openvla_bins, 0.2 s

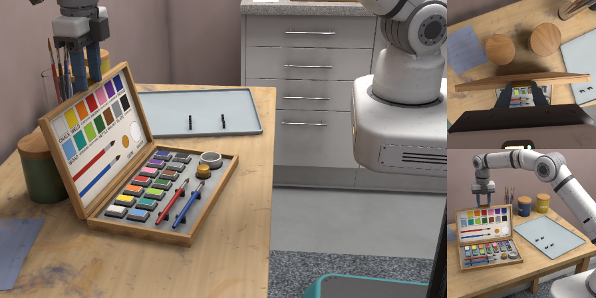R -245 -127 994, 1 89 46, 29 -45 85, 40. Base. Camera 562, -1 -89 -46

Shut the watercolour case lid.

140 127 123 128 128 128 83 128 128 128
